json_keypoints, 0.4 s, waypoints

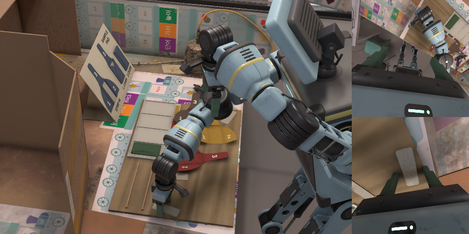R 554 9 784, 1 1 -100, 51 86 1, 65. L 433 69 1326, 0 0 -100, 0 -100 0, 110. Base. Camera 735 1190 2251, -13 -75 -65, -99 16 3
{"right": {"points": [553.1, 8.3, 904.4, 532.2, -27.5, 784.0, 575.9, 45.4, 784.8]}, "left": {"points": [432.5, 68.6, 1445.6, 432.8, 3.6, 1325.6, 432.4, 133.6, 1325.5]}, "base": [0.0, 0.0, 0.000]}

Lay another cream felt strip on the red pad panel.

{"right": {"points": [552.5, 8.3, 902.8, 540.2, -12.7, 782.6, 566.6, 30.9, 783.1]}, "left": {"points": [432.9, 68.7, 1445.5, 433.1, 3.6, 1325.5, 432.9, 133.6, 1325.5]}, "base": [0.5, 0.4, 0.000]}
